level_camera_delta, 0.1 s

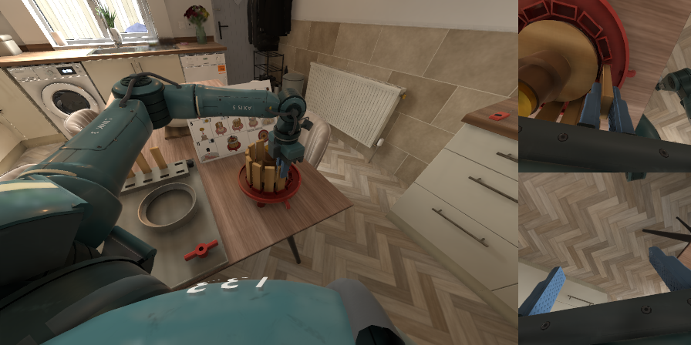R 447 163 33, 0 100 0, -90 0 43, 110. L 71 365 394, 0 100 1, 43 1 -90, 11. Base. Head 26 43. Camera 505, 0 68 73, 100 0 0

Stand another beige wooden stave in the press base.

R500500500 L500501500500500500519 B500500500 E499500
